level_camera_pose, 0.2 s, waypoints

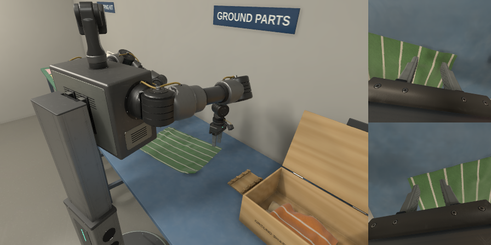R 174 730 1049, -4 100 -6, -62 -7 -78, 45. L -150 737 1281, 1 100 0, 62 0 79, 50. Base. Camera 803, -1 49 87, 100 1 0
R544683512496600494438493422045 L462684570501600500562500579050 B500500500

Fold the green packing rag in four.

R538679505497600496438495422045 L458680565500600500562500579050
